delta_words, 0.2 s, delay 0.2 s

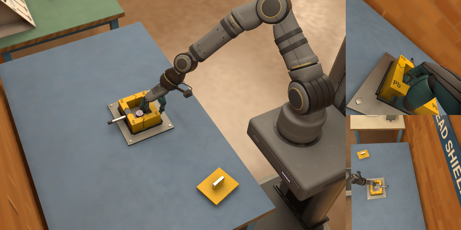R -68 1042 874, -4 99 -10, -97 -7 -24, 25, tips 13 18 104, 18 53 107, 3 58 105. Base. Camera 1082, 0 77 64, 100 0 0

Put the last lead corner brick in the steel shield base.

R right 10 up 31 near 14 ccw 6 open 19t499495500i500516498m500508501 B500500500
